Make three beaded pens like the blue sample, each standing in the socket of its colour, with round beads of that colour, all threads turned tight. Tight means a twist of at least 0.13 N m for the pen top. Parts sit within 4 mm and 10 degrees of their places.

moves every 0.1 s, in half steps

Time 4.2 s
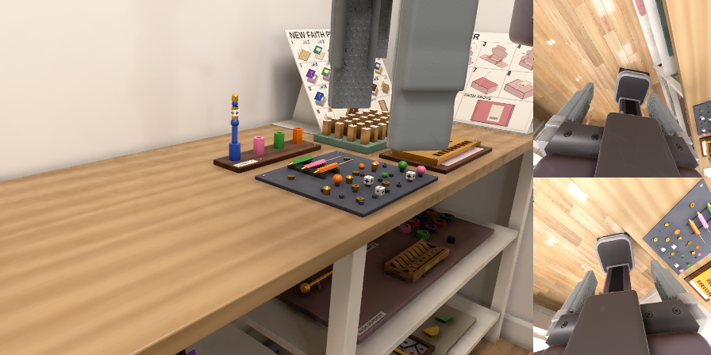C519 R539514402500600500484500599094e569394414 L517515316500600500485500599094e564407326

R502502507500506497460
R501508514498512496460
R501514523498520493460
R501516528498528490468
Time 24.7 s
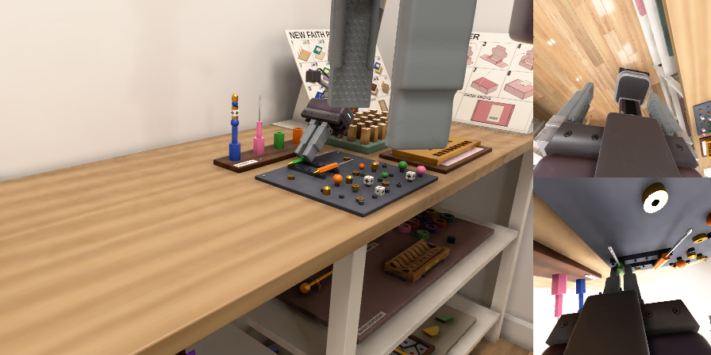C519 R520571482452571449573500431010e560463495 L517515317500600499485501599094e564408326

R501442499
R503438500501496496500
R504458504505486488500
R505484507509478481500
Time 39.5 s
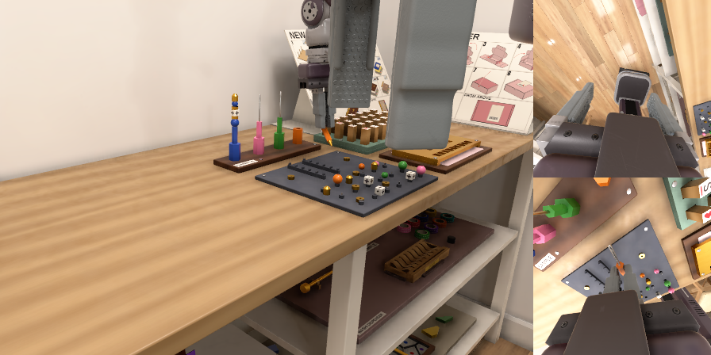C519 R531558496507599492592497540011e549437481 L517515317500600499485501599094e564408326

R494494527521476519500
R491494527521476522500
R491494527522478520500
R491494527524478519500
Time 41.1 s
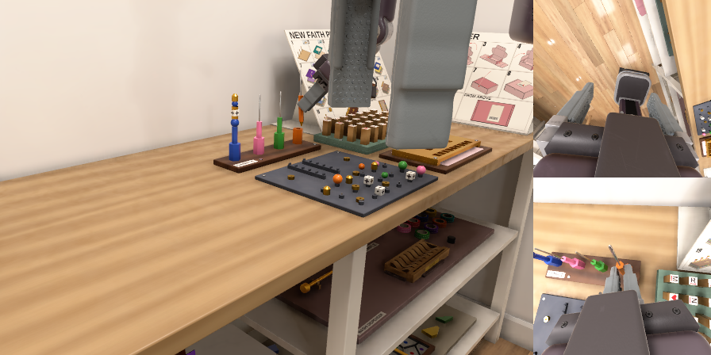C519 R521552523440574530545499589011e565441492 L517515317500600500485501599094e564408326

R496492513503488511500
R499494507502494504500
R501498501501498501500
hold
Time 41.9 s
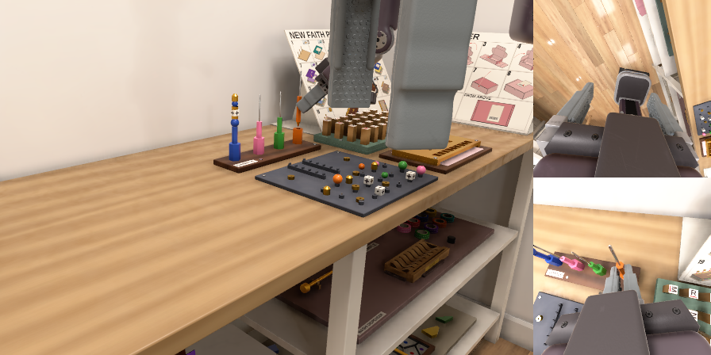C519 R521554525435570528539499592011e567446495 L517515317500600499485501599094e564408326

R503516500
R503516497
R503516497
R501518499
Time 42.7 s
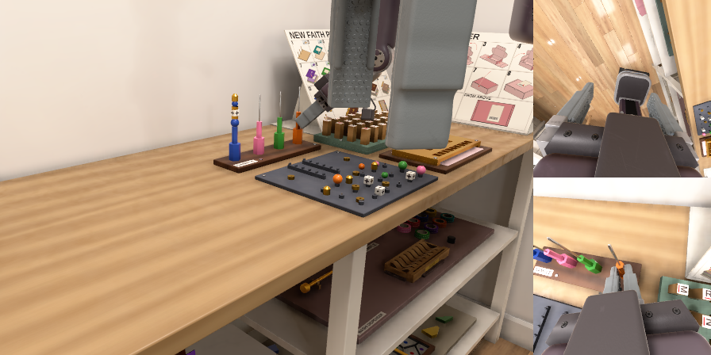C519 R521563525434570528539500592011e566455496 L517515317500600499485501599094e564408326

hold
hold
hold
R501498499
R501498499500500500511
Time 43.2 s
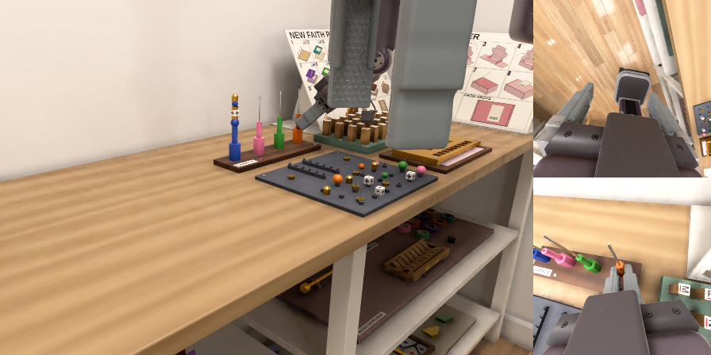C519 R521564525434570528539500592011e567455496 L517515317500600499485501599094e564408326

hold
hold
hold
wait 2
R518492492
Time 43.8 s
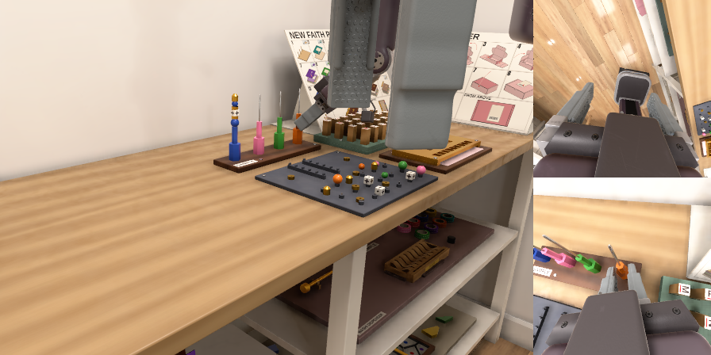C519 R521564525434570528539500592022e566455496 L517515317500600499485501599094e564408326

R533488484500500500503
R548486474
R560488463498504496500
R568496448494508486500e511472502 Le500502500
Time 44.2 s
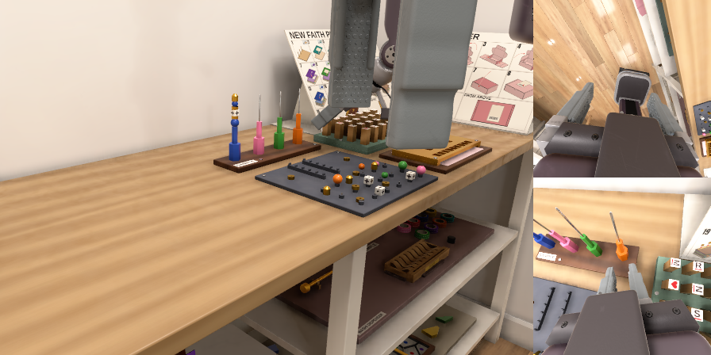C519 R530561520436571528540499592025e571451497 L517515317500600499485501599094e564408326

R572506433488512478500
R574510424484514472500
R573512423484514470500
R573512423484512470500
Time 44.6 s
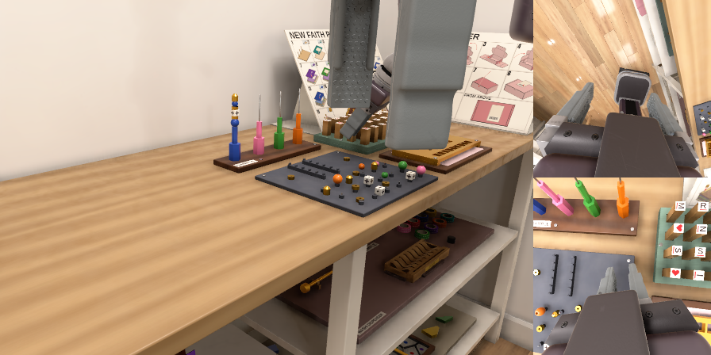C519 R547564503456586525549500587025e571445495 L517515317500600499485501599094e564408326

R575512423483510471500
R573512426482508470500
R571512427482508470500
R570510426482508470500
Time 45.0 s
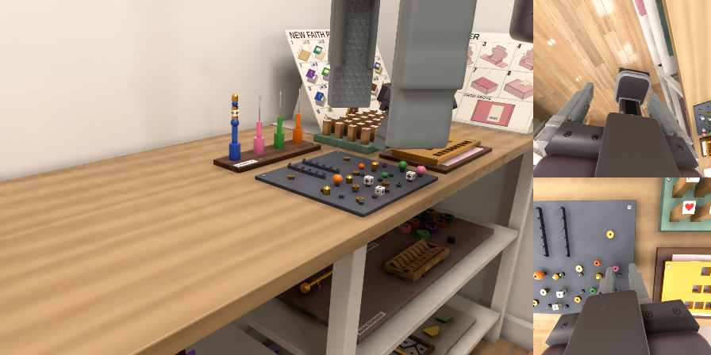C519 R561566489474595517554500584025e570443493 L517515317500600499485501599094e564408326

R567508429480508471500
R563506433480506471500
R557506441482504475500
R542504454486504482500
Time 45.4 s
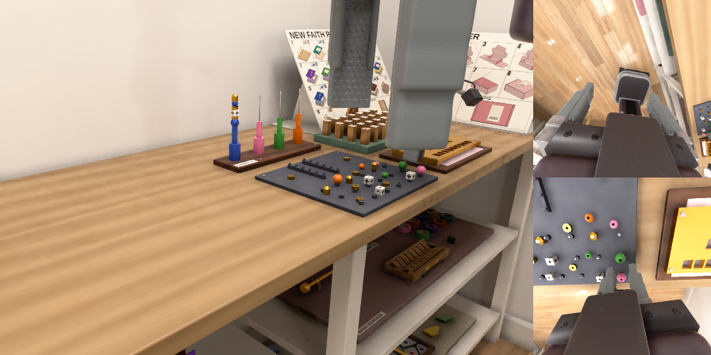C519 R574568476494600504558500582025e568444491 L517515317500600499485501599094e564408326

R528502469491504486500
R515500484
hold
hold
hold
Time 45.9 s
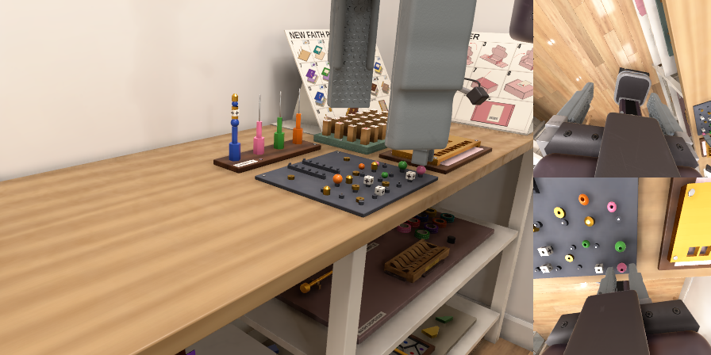C519 R578568472500600500559500581025e567445491 L517515317500600499485501599094e564408326

hold
hold
R503500500
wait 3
R501508499
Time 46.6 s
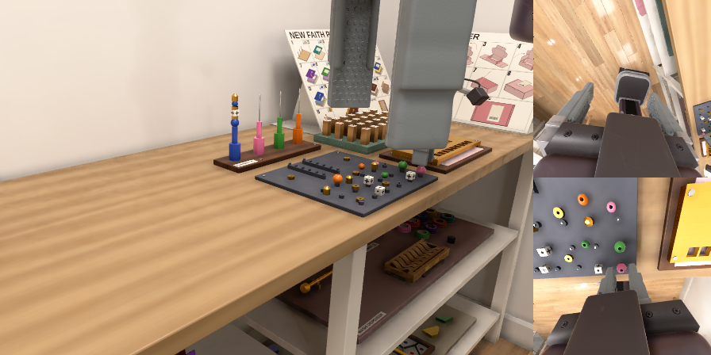C519 R578569472500600500559500581025e567445491 L517515317500600499485501599094e564408326

R501518496
R503522497
R501520499
R501512499
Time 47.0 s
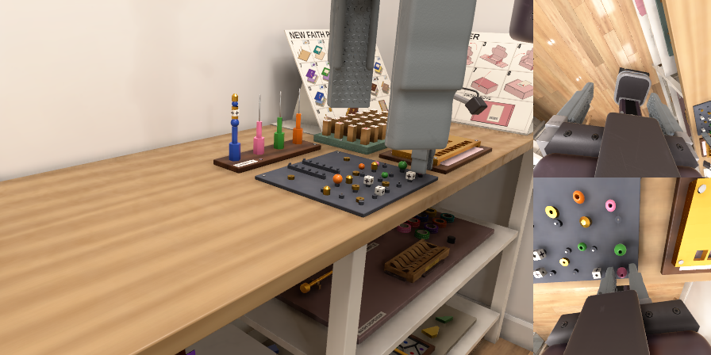C519 R578573471500600500559500581025e566450491 L517515317500600499485501599094e564408326

hold
hold
hold
R503498500500500500489
hold
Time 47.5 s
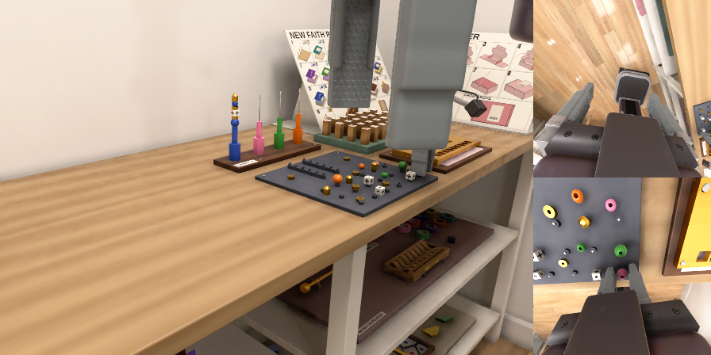C519 R578574471500600500559500581025e566451491 L517515317500600499485501599094e564408326

hold
R501498499
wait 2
R501480499
R497460500
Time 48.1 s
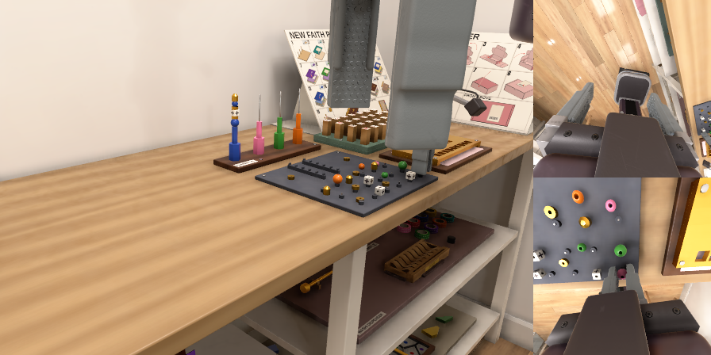C519 R577572472500600500559500581017e566449491 L517515317500600499485501599094e564408326

R479444505
R455438514
R430446520
R411458524
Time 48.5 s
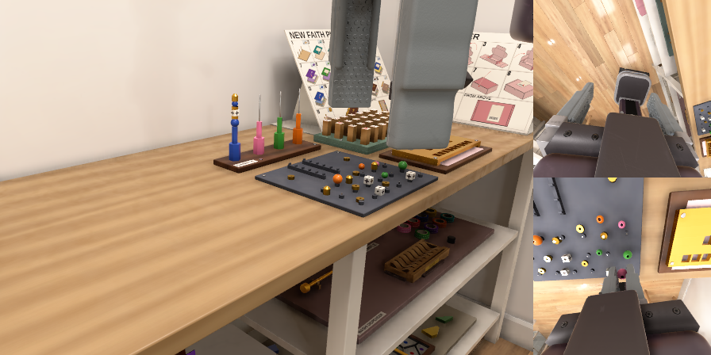C519 R568560474500600501559499581017e561434484 L517515317500600499485501599094e564408326

R404466529
R401464532
R404464532
R405466530
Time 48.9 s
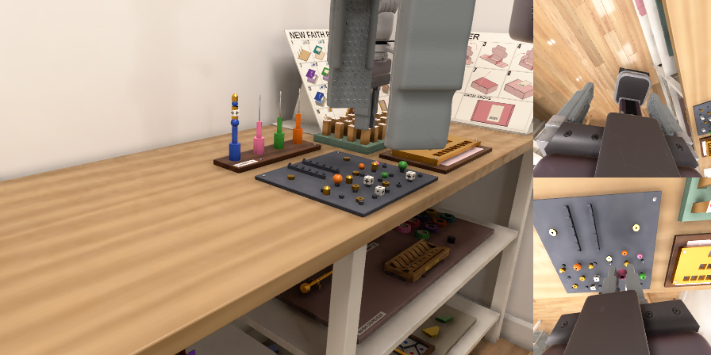C519 R547553481500600500559500580017e553426475 L517515317500600499485501599094e565408326

R405466530
R404464529
R401464529
R404466529
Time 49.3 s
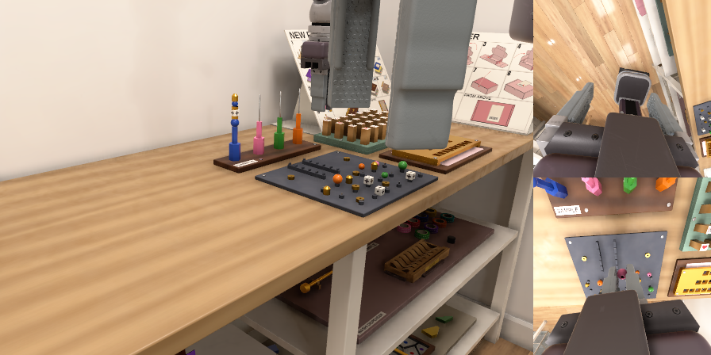C519 R525546487501600500559499581017e548424470 L517515317500600499485501599094e565408326

R405464530
R408466533
R416470540
R423474546
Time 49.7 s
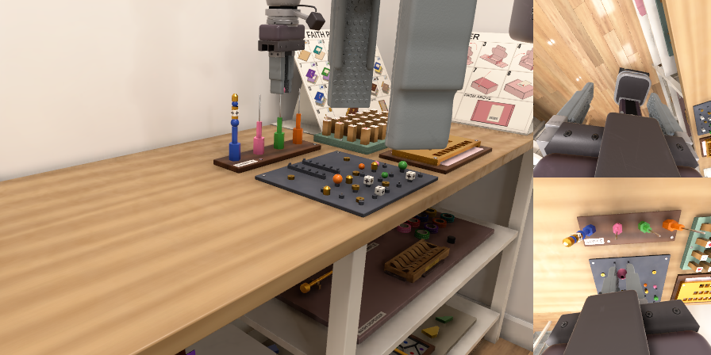C519 R505539495501600500559500581017e543429469 L517515317500600499485501599094e565408326

R442482540
R467490527
R487494515
hold
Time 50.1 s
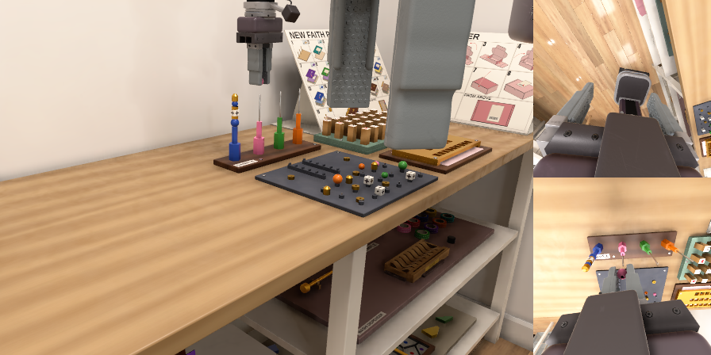C519 R496537501500600500559500581017e541435471 L517515317500600499485501599094e565408326

hold
hold
hold
R501498499
R503504500
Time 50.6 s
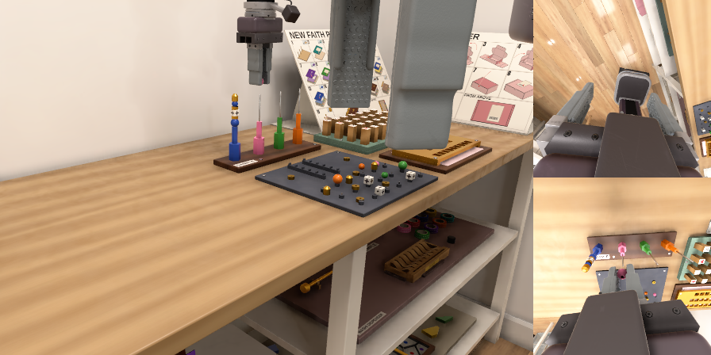C519 R496537502500600500559500581017e541435471 L517515317500600499485501599094e565408326

R504516498
R506522500
R504518498
R504518498
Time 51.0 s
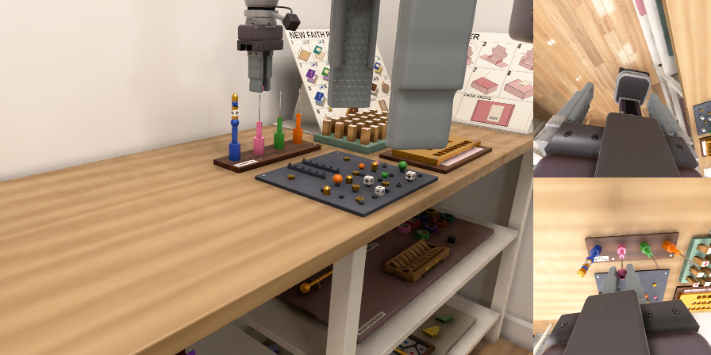C519 R496541502500600500559500581017e540438472 L517515317500600499485501599094e565408326

R503520497
R501532499
R501548499
R501554499
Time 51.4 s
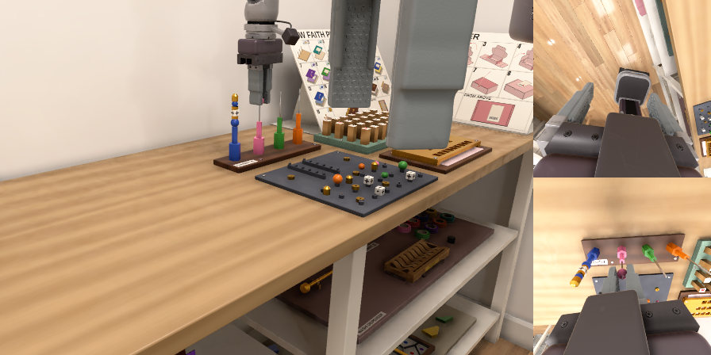C519 R497549502500600500559500581017e539444473 L517515317500600500485501599094e565408326

R501546499
R501530499
hold
hold
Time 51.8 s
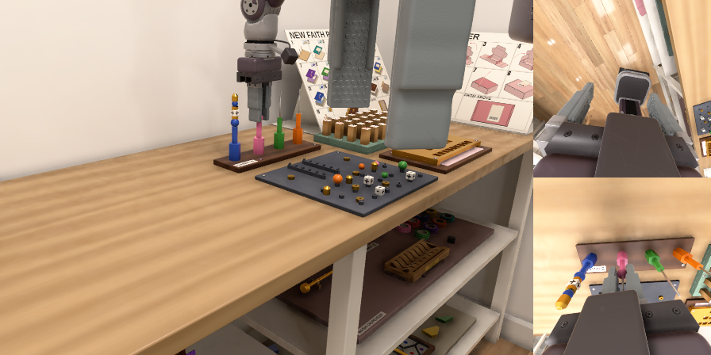C519 R496556502500600500559500581017e538450473 L517515317500600499485501599094e565408326

hold
hold
R503498500
R503498500500500500510
R501498499500500500507
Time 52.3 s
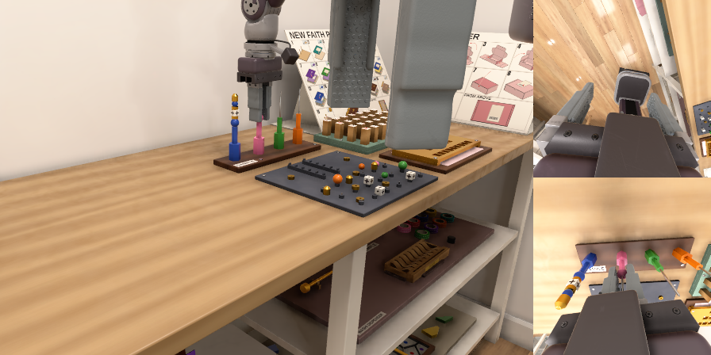C519 R497556502500600500559500581017e538450474 L517515317500600499485501599094e565408326

hold
hold
hold
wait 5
R503496497
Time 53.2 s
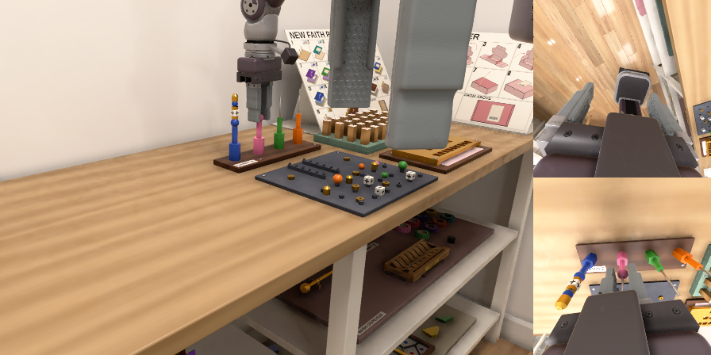C519 R496556502500600500559500581024e538450474 L517515317500600499485501599094e565408326

hold
R503496497
hold
hold
R515496489
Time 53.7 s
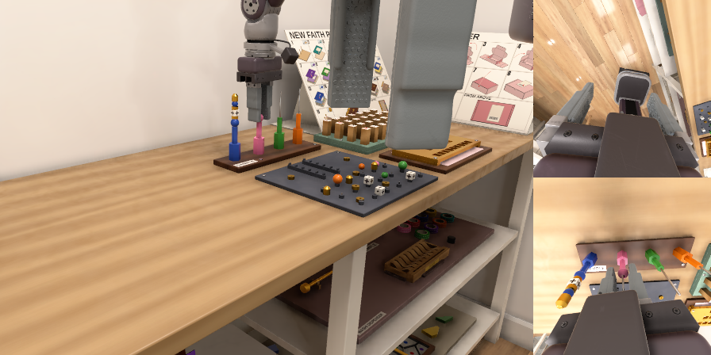C519 R496556502500600500559500581024e538450473 L517515317500600499485501599094e565408326

R529494477500500500496
R541496461
R546502447500502500500
R540514431500504500500
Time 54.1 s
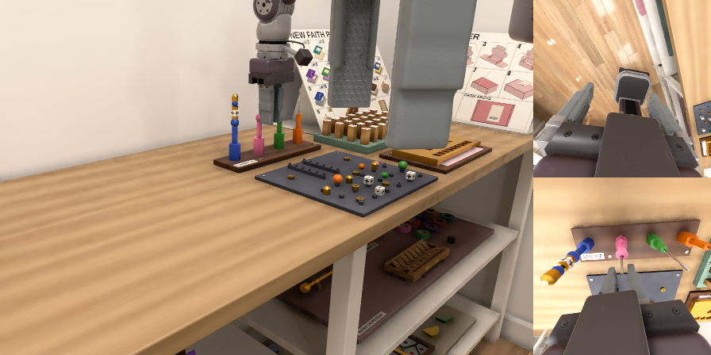C519 R504556494500600500560500580020e539442471 L517515317500600499485501599094e565408326

R531526421500506500500
R525532412500506500500
R524534414500506500500
R523532418499506501500
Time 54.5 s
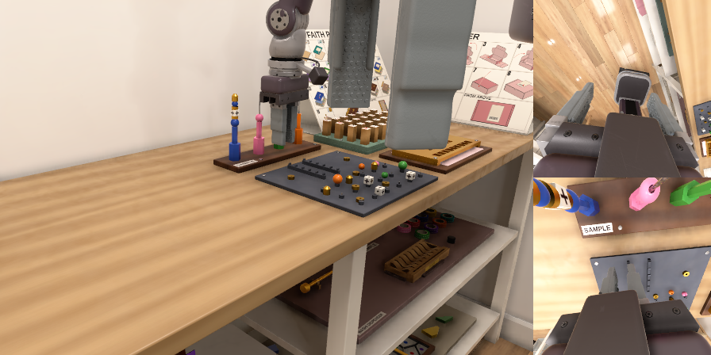C519 R510563476500600501563499577020e536442463 L517515317500600499485501599094e565408326

R522528428497506500500
R517520445
R511512464500502500500
R505504483500502500500
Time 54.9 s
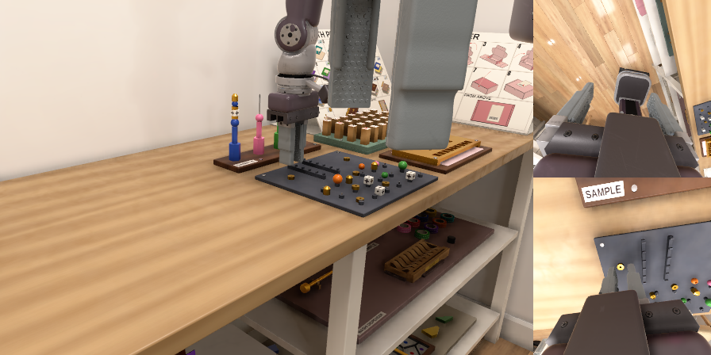C519 R513568464500600500566500575020e533444457 L517515317500600499485501599094e565408326

hold
hold
R503498500
R503500500
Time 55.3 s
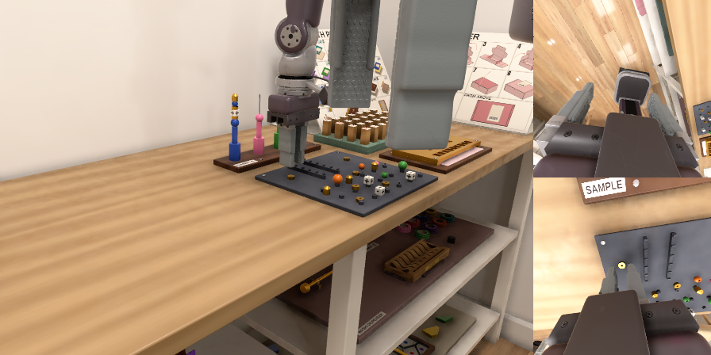C519 R513569463500600500566500575020e533444456 L517515317500600499485501599094e565408326

R501508499
R501516499
R501520499
R501520499e489520503 Le499504499
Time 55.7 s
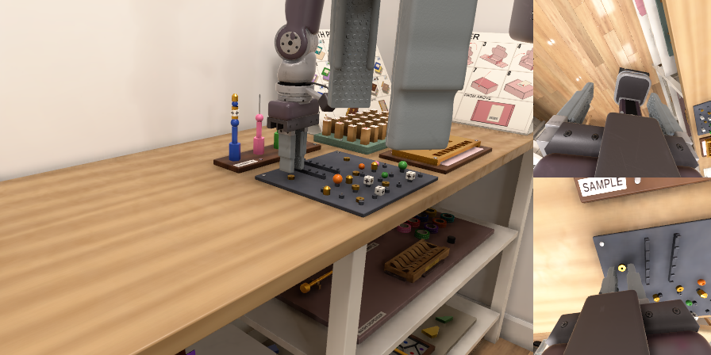C519 R513572463500600500566500575020e532447456 L517515317500600500485500599094e565408326

R501520499
R501516499
R503508500
hold
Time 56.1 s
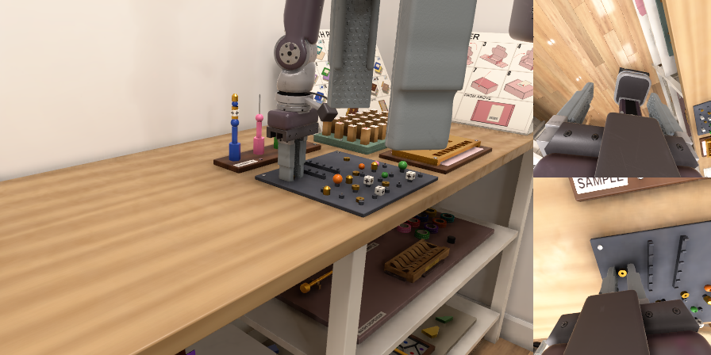C519 R513576463500600500566500575020e531451457 L517515317500600499485501599094e565408326

hold
hold
R501498499500500500490
hold
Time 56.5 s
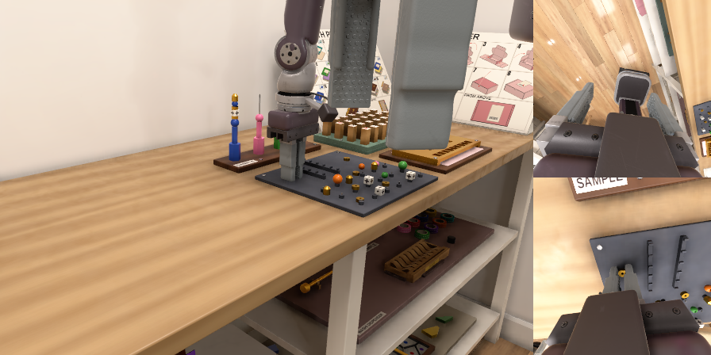C519 R513576463500600500566500575012e531451457 L517515317500600499485501599094e565408326

hold
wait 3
R500480500
R500460503
R499440513
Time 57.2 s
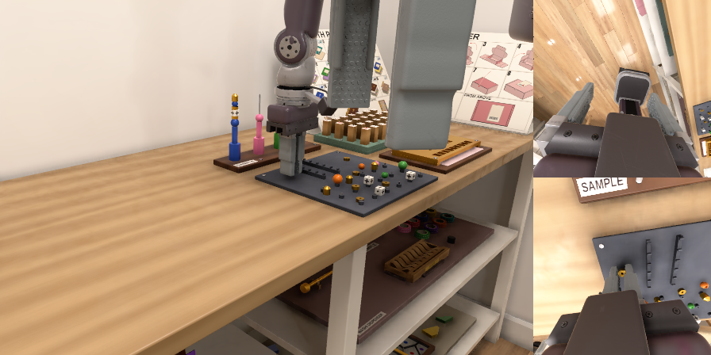C519 R513572464500600500566500575012e531447457 L517515317500600499485501599094e565408326

R494428527
R488424549
R483426566500500500500
R481430572
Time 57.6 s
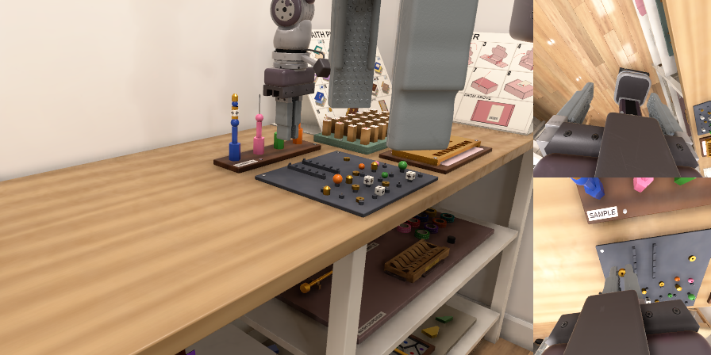C519 R510556473500600500566500575012e536435461 L517515317500600500485500599094e565408326

R480432573
R478434575
R475438572
R467448570
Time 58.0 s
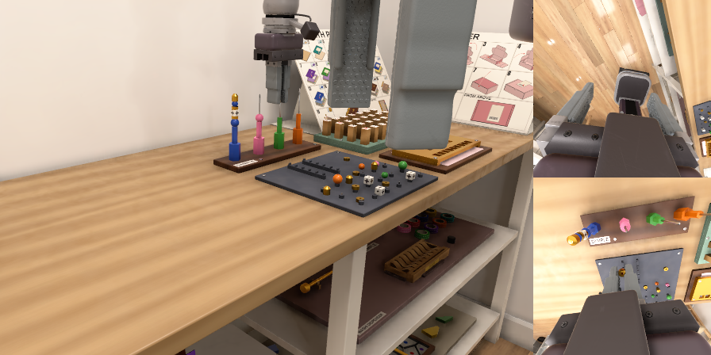C519 R505542490500600500566500575012e541429467 L517515317500600500485500599094e565408326

R458458564
R463476547
R472488531
R488494513
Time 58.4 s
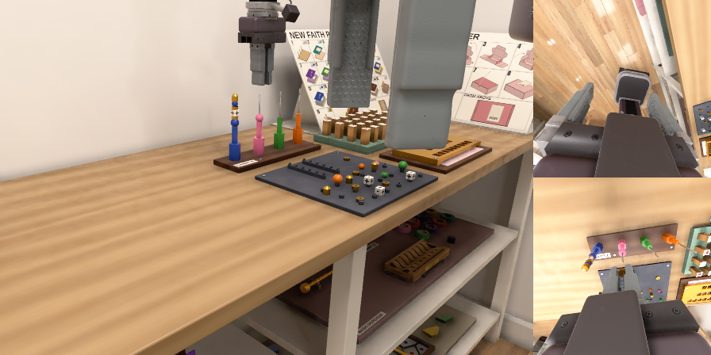C519 R497537501500600500566500575012e541434471 L517515317500600499485501599094e565408326

hold
hold
hold
R503512500
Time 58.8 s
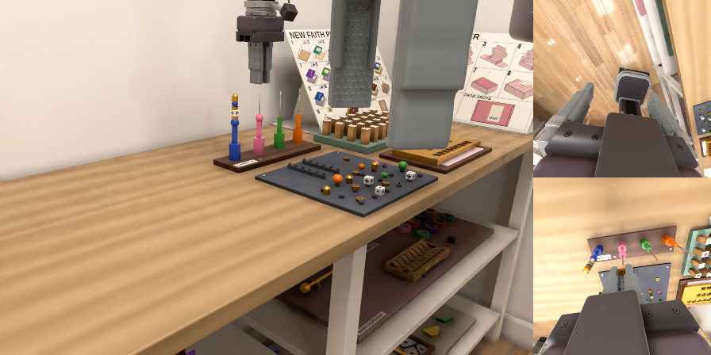C519 R496536501500600500566500575012e541434471 L517515317500600499485501599094e565408326

R503524500
R503524500
R504516498
R503512497
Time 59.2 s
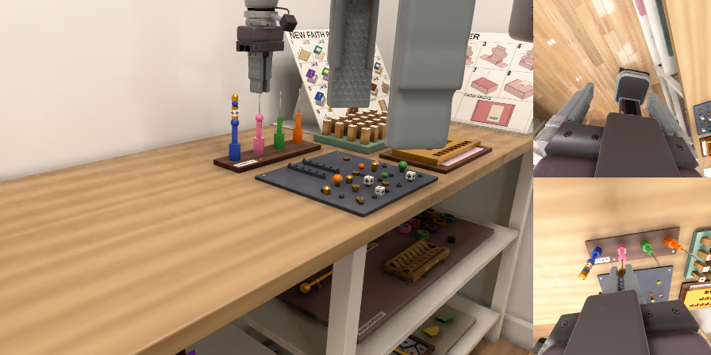C519 R497541502500600500566500575012e540438472 L517515317500600499485501599094e565408326

R503514497
R501528499
R503540500
R503540500
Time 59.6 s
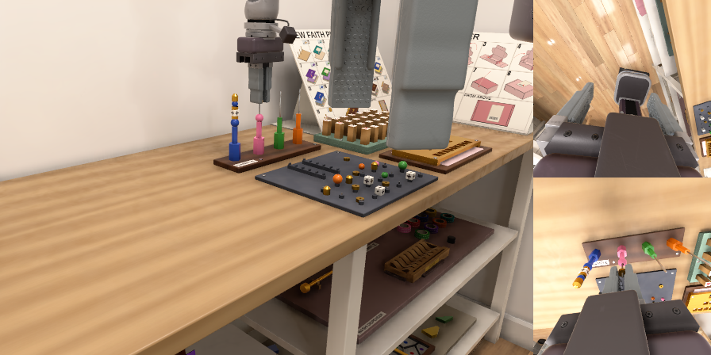C519 R497548502500600500566500575012e539443473 L517515317500600500485501599094e565408326

R501532499
R501516499
hold
hold
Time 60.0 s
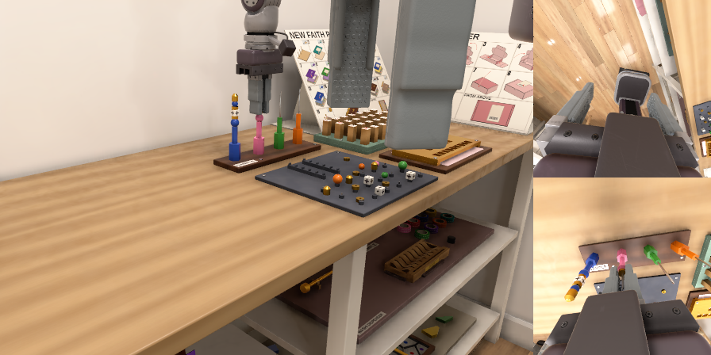C519 R496552502500600500566500575012e539447473 L517515317500600499485501599094e565408326

R503498497500500500508
hold
hold
hold
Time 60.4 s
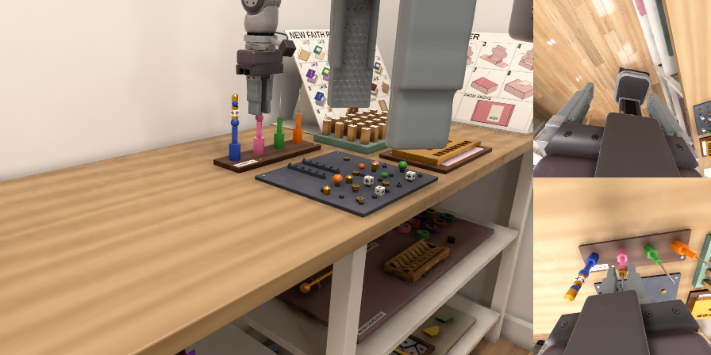C519 R497553502500600500566500575020e538447473 L517515317500600499485501599094e565408326

hold
hold
R516494488
R531494474
R545494460500496497500
